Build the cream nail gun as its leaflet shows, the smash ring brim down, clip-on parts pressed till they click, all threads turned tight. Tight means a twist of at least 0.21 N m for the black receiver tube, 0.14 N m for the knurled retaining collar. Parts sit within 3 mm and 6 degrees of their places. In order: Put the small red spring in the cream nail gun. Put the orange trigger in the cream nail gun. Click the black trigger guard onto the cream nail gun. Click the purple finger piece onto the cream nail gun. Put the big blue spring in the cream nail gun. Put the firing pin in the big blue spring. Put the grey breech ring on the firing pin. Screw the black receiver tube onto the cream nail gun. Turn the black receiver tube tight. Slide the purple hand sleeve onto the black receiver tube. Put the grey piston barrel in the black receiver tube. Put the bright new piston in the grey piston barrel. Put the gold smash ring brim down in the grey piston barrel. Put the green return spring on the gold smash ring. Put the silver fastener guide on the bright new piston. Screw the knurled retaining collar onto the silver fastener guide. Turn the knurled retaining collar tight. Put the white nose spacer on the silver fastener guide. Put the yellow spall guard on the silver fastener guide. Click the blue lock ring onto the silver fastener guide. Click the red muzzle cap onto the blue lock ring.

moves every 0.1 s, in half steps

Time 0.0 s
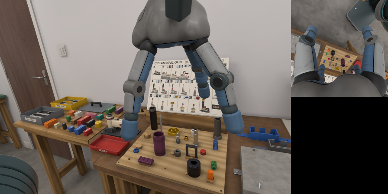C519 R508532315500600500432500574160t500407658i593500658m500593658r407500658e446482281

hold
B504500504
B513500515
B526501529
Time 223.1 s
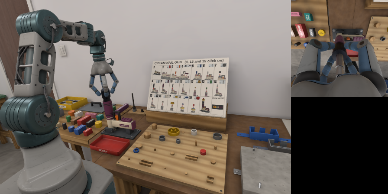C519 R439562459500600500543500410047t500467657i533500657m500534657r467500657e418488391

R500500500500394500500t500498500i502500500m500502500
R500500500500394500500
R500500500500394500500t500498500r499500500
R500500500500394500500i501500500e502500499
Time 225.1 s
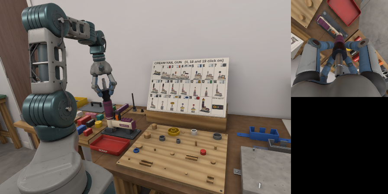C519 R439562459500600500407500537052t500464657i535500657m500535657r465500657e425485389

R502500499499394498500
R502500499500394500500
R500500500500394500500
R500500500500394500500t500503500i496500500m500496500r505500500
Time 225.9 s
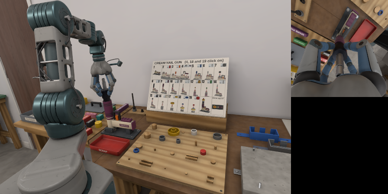C519 R439562459500600500436500423043t500469657i531500657m500531657r470500657e430484389

R502500499500500500500t500503501i501500500m500501500r505500500
Rt500503501r499500500
R500500500500508500500t500504500
R500500500500544500500t500502498i494500498m500495498r507500497
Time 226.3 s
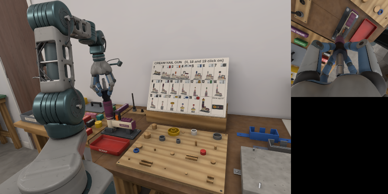C519 R439562459500600500431500427042t500471658i532500657m500532657r470500658e430484389

R500502500500582500500t500507496i485500495m500486495r516500494
R499500498500602500500t500512494i478500491m500479491r523500490
R499500498500606500500t500513495m500480492
R499500498500606500500t500512495i479500491
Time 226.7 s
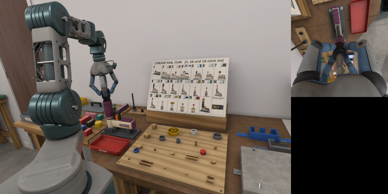C519 R440563459500600500400500492038t500473656i530500657m500530657r473500657e427484389

R499498498500606500500
R498500499500606500500
R498500499500606500500e482504503
R498498501500606500500
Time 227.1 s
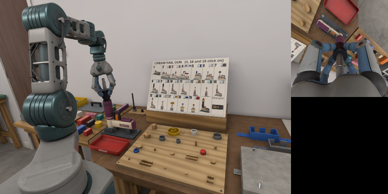C519 R440563459500600500424500564038t500473656i530500657m500530657r473500657e425484389

R498498501500606500500
R498500501500606500500
R498500501500606500500
R499498502500604500500
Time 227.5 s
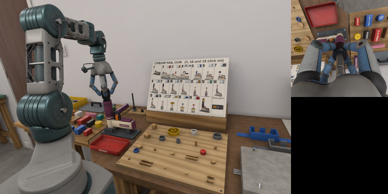C519 R440563459500600500491500600038t500473656i530500657m500530657r473500657e423485390

R499498502500604500500
R499500502502606499500
R499498502502606499500
R499498504500606500500
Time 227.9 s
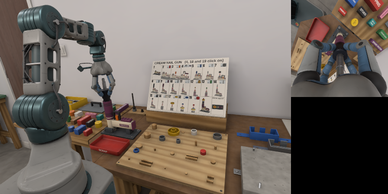C519 R439563459500600500563500578038t500473656i530500657m500530657r473500657e421486390

R499500504500606500500
R501500504500606500500e488506503
R501498504502606499500t500511496i479499491r522499490
R501498504502606499500
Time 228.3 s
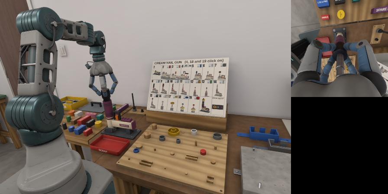C519 R439563459500600500599500511038t500473656i530500657m500530657r473500657e419487390

R501500504502606499500
R503500503500606500500
R503498503500606500500i479499490r522499490
R502498501500608500500i479499490r522499490
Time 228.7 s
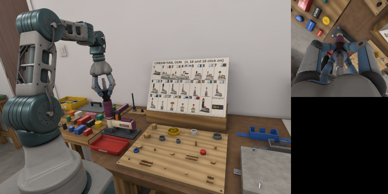C519 R439563459500600499579500439038t500473656i530500657m500530657r473500657e418487391

R502498501502608499500t500510496i479499490r522499490
R502500501502606499500i478499490r522499490
R502500499500600500500i479499491r522499490
R502500499500566500500i479499491r522499490
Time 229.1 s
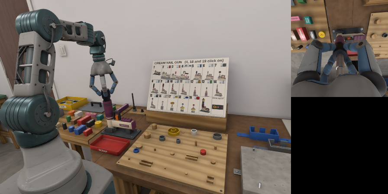C519 R439563459500600500520500402038t500472656i529500657m500529657r473500657e418488391

R502500499500528500500i479498491r522498490
Ri479498491r522498490
Ri479498491r522498490
Ri479498491r522498490
Rt500505498i489499496m500490496r511499495
R502502499t500501500i501500500m500499500r501500500
Rt500498500i502500500m500502500r498500500
